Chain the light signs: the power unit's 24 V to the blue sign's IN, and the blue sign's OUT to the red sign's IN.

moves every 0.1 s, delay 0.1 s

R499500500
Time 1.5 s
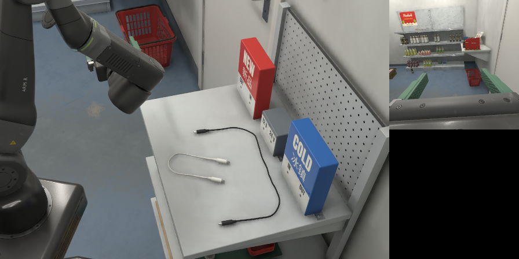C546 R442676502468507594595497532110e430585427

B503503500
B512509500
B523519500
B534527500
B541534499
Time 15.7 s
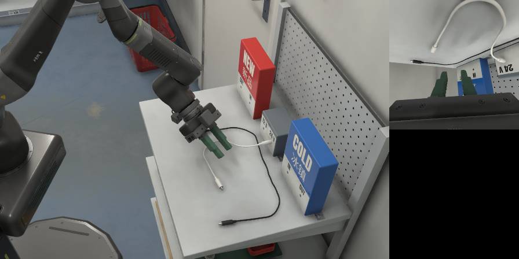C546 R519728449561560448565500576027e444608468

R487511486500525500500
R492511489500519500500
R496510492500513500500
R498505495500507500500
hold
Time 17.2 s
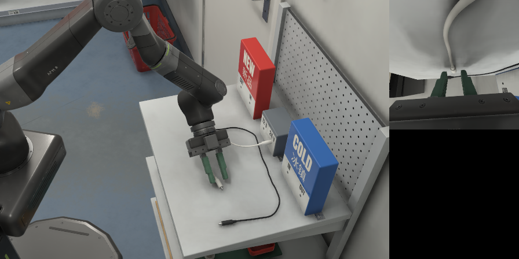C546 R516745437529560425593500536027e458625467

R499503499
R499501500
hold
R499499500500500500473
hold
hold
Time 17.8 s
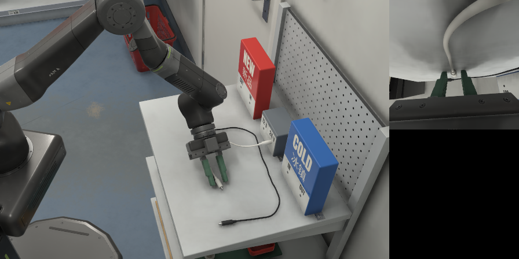C546 R516746437529560425593500536026e458626467

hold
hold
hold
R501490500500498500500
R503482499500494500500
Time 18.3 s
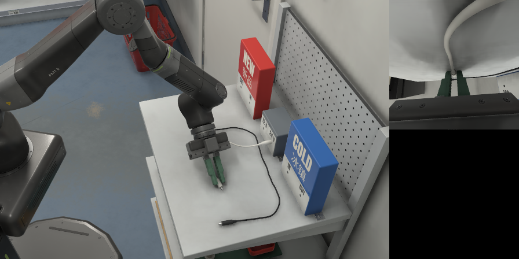C546 R517744437529560426593500537011e458625467

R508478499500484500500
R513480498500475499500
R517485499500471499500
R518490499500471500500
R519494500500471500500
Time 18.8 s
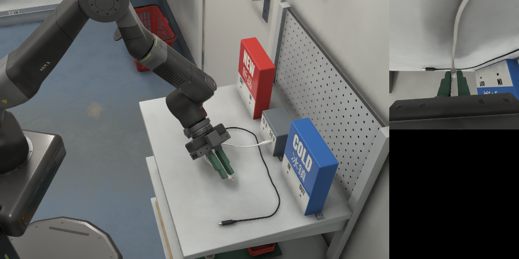C546 R524736437557560444570500572011e451615462

R519496499500472500500
R518499500500475500500
R517499500500478499500
R514500501500480499500
R512501500500483500500
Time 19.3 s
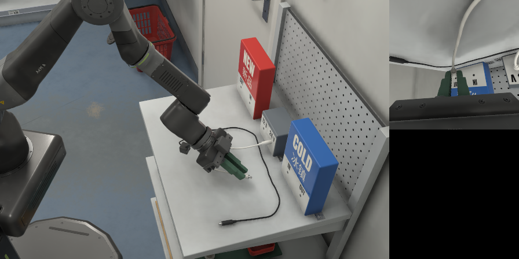C546 R533735437575560472535500594011e450614457

R511501500500486500500
R510500500499488500500
R509500501499489499500
R509500501500490499500
R509501501500490499500
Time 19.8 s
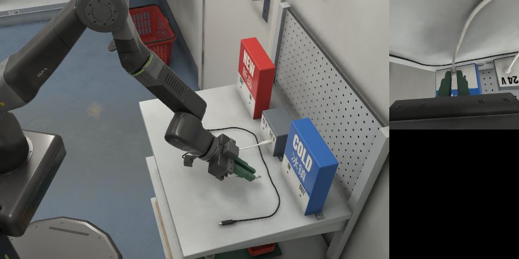C546 R540736437580560492510500600011e453617454

R509501500500489500500
R510501501500489500500
R511501501500489499500
R512502502500488499500
R512502502500488499500
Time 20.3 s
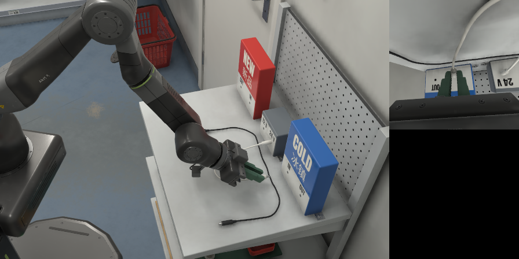C546 R546738437579560508489500599011e457622448

R513502503500488500500
R513502503500489500500
R512502503500492500500
R510502503500495499500
R506501502
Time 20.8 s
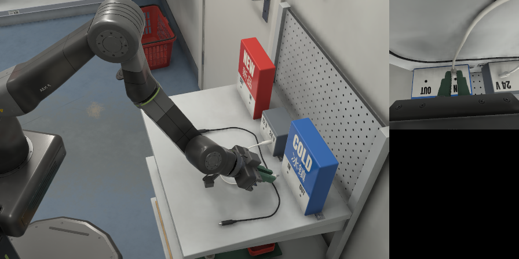C546 R552739438577560521473500596011e460627442

R502499501
hold
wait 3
R500499501
hold
hold
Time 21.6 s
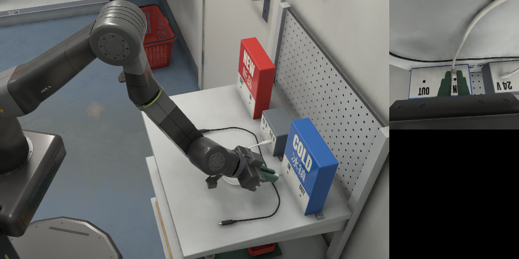C546 R553739439577560521473500596011e461628442

hold
R502496502
R506493502
R508494503500500501500
R508497503
R508498503
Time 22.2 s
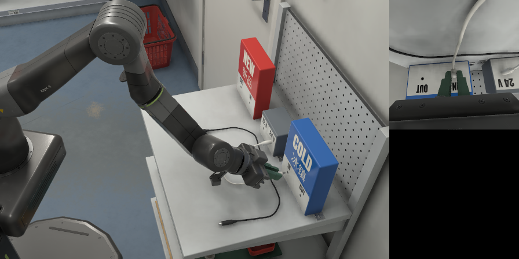C546 R557737440577561521473500596011e461628442

R507499502
R507499502500500499500
R508498503
R510498504
R512498504
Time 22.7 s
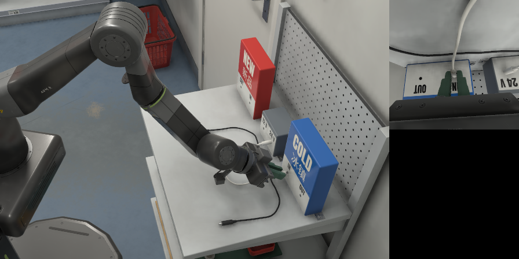C546 R558738440576562521473500596011e461629442

hold
hold
hold
R504497502
R498498500
R493498499
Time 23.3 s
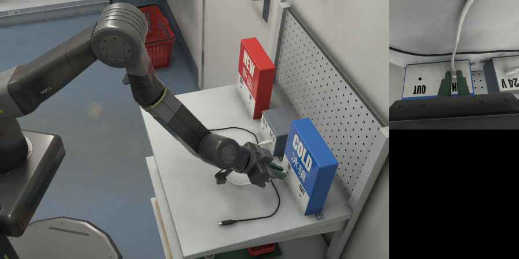C546 R559738440576562521473500596011e461629443

R488499498
R483502497
R485505498
R492504499
R497502500
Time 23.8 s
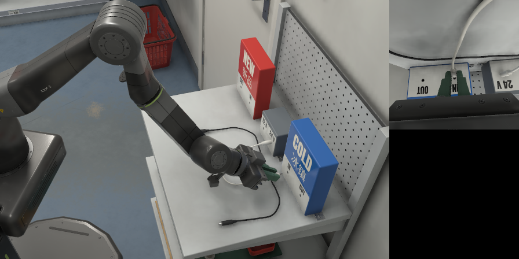C546 R553739439577560521473500596011e461628442

hold
hold
R499498501499500505500
R500497501498500510500
R500495501497500511500
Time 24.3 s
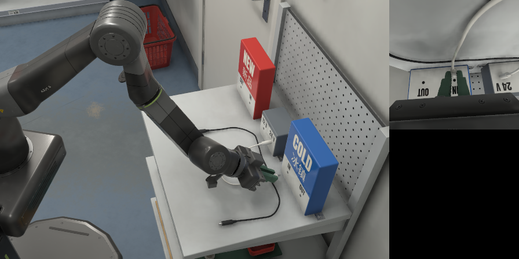C546 R553739439574564521473500596011e460626442

R499496500497500509500
hold
hold
hold
hold
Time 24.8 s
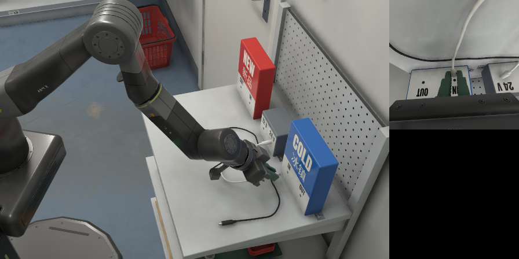C546 R553738439567572519473500596011e459625440

R503497501
R507496501
R509496502
R508498503
R507498503
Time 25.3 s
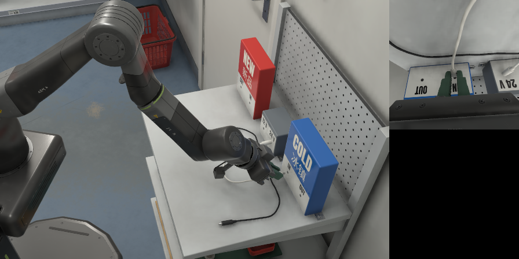C546 R557737440567572519473500596011e459626439

R507499503
R507499502
R508499503
R509499503
R510499503
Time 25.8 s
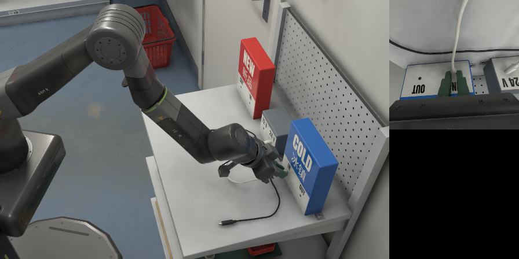C546 R559737440566573518473500596011e460628438

hold
hold
hold
R502499501
R498499500
R497499500500500499500
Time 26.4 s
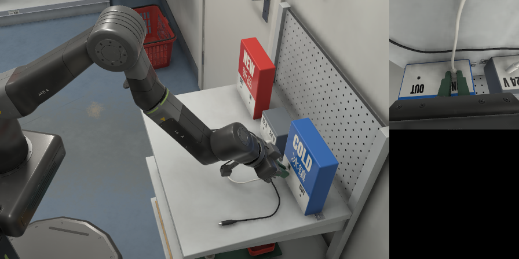C546 R560737440566572519473500596011e460628439

hold
hold
R499499501500500500516
R500499501
hold
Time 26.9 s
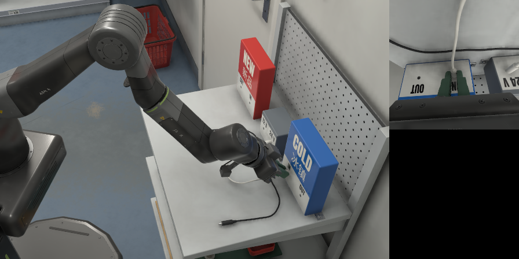C546 R560737440567572519473500596011e461628439

hold
hold
hold
hold
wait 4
R498500500
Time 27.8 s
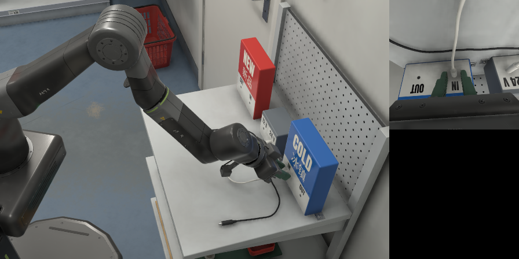C546 R560737440567572519473500596027e460628439

hold
hold
hold
R493493499
R485487497
R475481494
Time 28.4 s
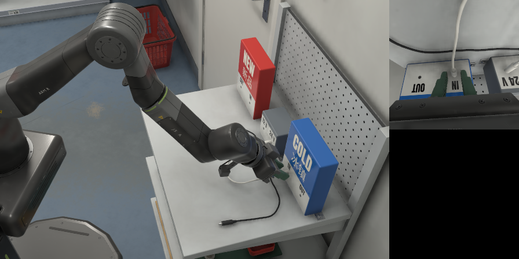C546 R557735440567572519473500596027e458625439

R467479491
R463478490
R464481491
R472486493
R481490496
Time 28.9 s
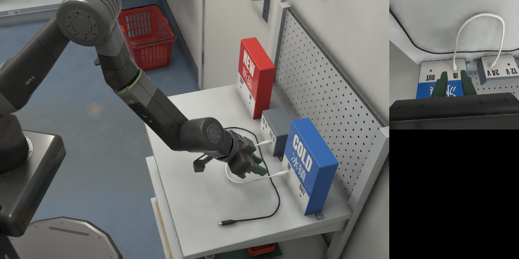C546 R541725435567572519473500596027e448611438

R490495498
hold
hold
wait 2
R500500499500501500500
R503500493500505501500
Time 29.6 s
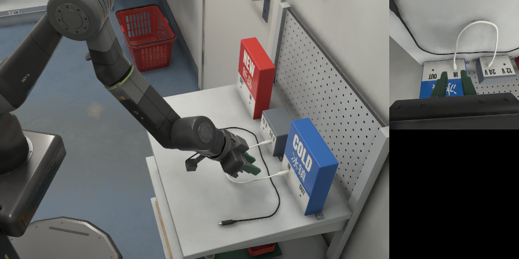C546 R538724434567572519473500596027e446609437

R508501485501511502500
R512501477503517502500
R514502469504523502500
R515502462505529503500
R513503458506535503500
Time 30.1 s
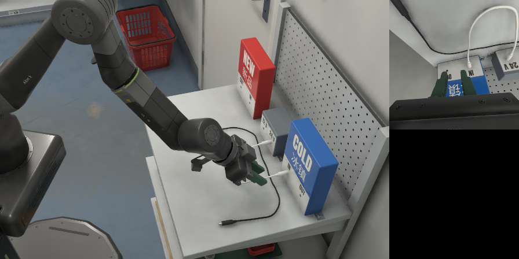C546 R544725422567574503502495600027e449612436

R511503454508540502500
R507504454509544502500
R501505455511547501500
R495506459512550500500
R489508464512552500500
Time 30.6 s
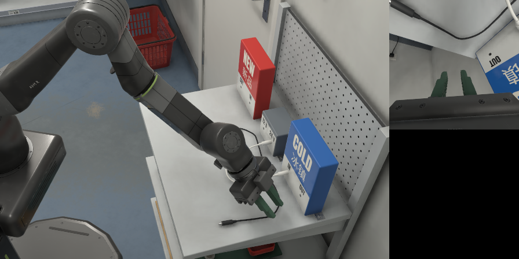C546 R548728398552579469571480567027e454619437

R484510473512553500500
R479511483513553501500
R476511493512553501500
R475511503511551502500
R475510511510548504500
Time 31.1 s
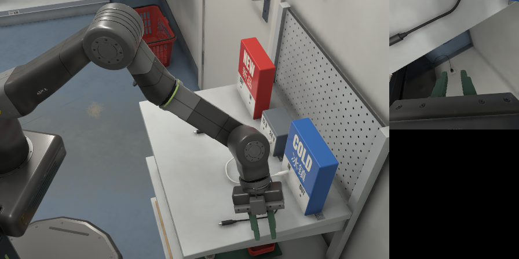C546 R538734387512589456594475475027e461629437

R476508518509545505500
R478505523508541506500
R480503525507537507500
R482500525506532508500
R485498524505527508500
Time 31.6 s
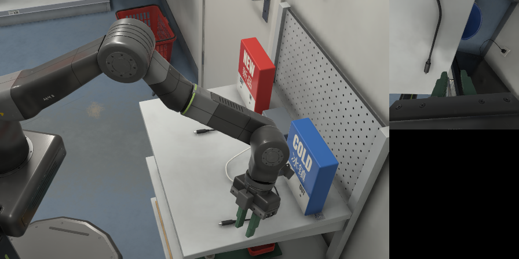C546 R527737397476594475551490414027e465637438

R488497522504522508500
R491497518503517507500
R494497514502512505500
R495497509501507503500
R497498505
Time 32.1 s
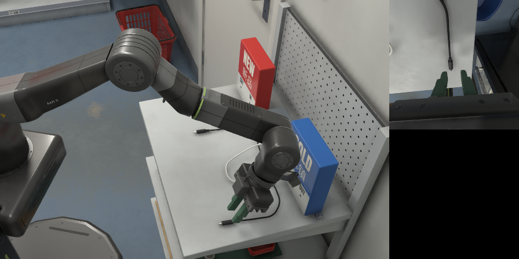C546 R523736407459591491521500402027e467641438

R499498502500501501500
hold
hold
R498501500
R497507500
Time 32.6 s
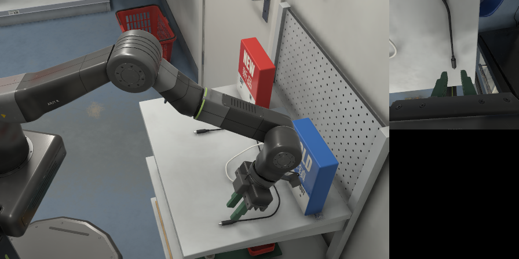C546 R522736407458590492519500402027e468642438

R495514500500501499500
R495520500
R495522499501501499500
R496518500
R498511500
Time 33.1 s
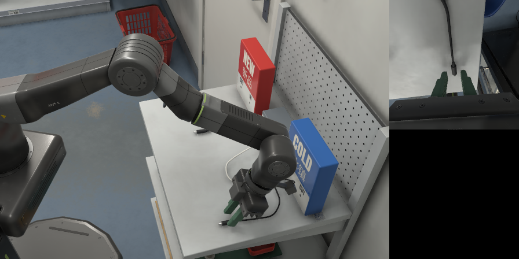C546 R520745407459591493518501402027e469645437

R499504501
hold
hold
R500499500499500500473
hold
R499500501500500500500
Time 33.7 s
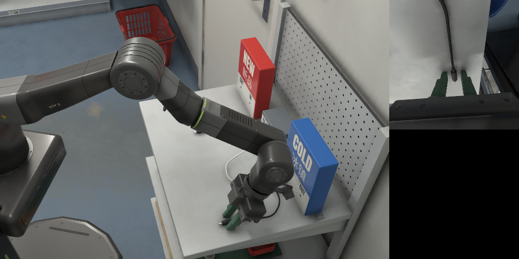C546 R520747407459591492518500402027e469646437

hold
hold
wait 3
R500492501500497500500
R501485501500493499500
R503481502500484499500
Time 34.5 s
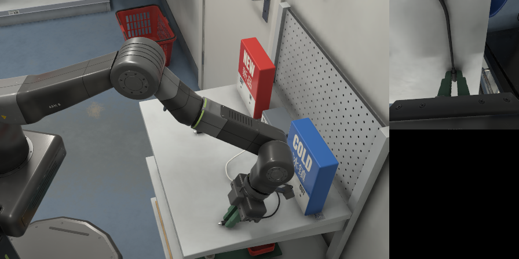C546 R521745407459591492521500402010e468644438

R505483502500475500500
R507487504500470500500
R508490504500470500500
R507492503500470500500
R507493503500470500500
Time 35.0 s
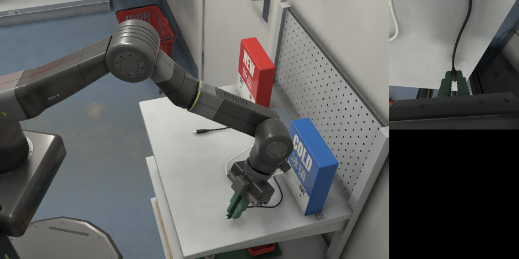C546 R524738408468591474563501423010e466637444

R508494503500469499500
R509495504499469499500
R508496504499470499500
R509496504500470500500
R509497504500470500500
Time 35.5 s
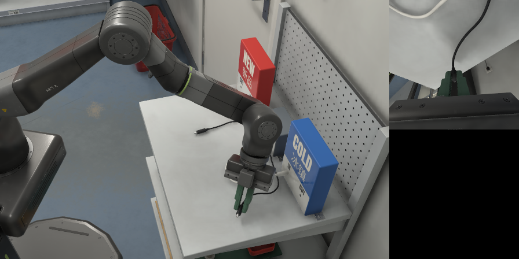C546 R529736410487591460595500469010e462629449

R510497504500470499500
R509498504500470499500
R509498504500470500500
R510499504500470500500
R510499503500470500500
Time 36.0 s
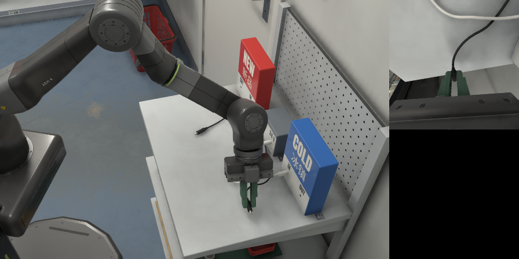C546 R534735412510591459597500524010e458623450

R510499503500471499500
R510500504500471499500
R510500504500472500500
R510500504500473500500
R509500504500475500500
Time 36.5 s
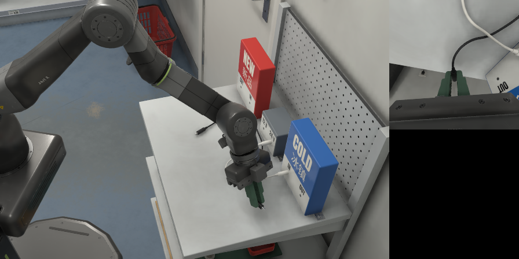C546 R540735414530591470571500570010e456621447

R509500504500476500500
R509500504501477500500
R508501503501478500500
R508501503500479500500
R508501504500480500500
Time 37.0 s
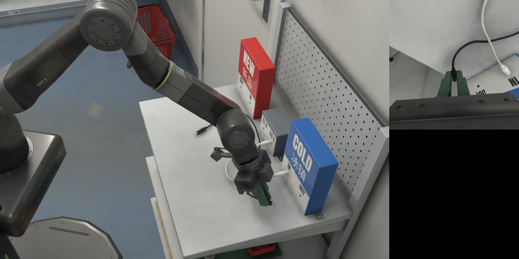C546 R546736415539591486536499593010e457621444

R509500504500480500500
R509501504500480500500
R510502504500480500500
R511502504500479500500
R511501504500479499500
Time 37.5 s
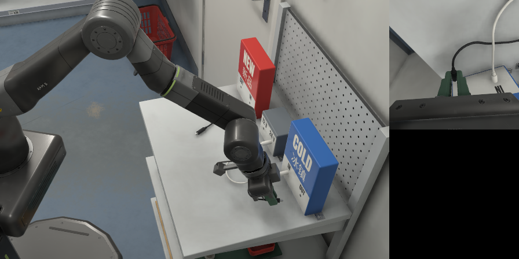C546 R551737417542591500500500600010e459625440

R511501504500480499500
R511502504500485500500
R511502504500491500500
R506501503500496500500
hold
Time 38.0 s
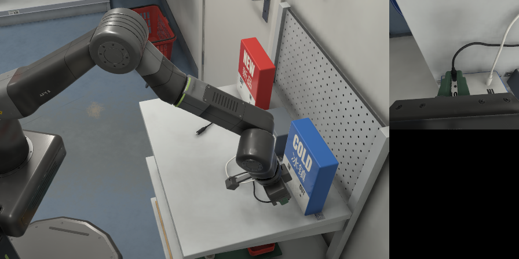C546 R557738419541591511473500596010e462630438

hold
hold
R504499500
R508499501
R509499502
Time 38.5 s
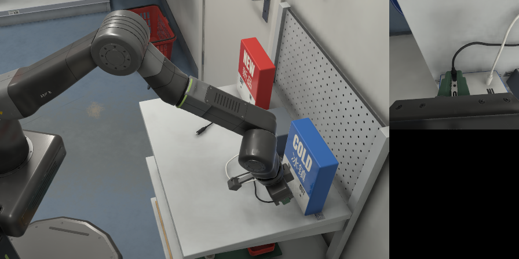C546 R559738419541591512473500596010e463632438

R508499502
R508499502
R507499502
R506499503
R508499503
